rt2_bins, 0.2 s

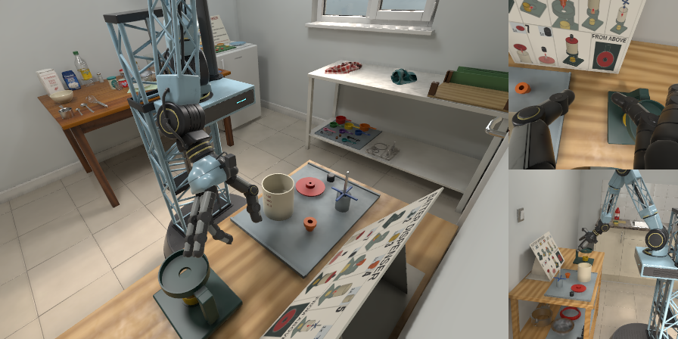R 600 -274 959, 65 -6 -75, -2 -100 6, 66, tips 0 -46 176, 30 124 157, 0 44 178, -30 124 157. Camera 935 -530 1418, -59 55 -59, 72 69 -7

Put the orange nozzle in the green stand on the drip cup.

0 144 160 123 131 139 132 144 128 128 128 128 128 128 128 128 128 128 128 128
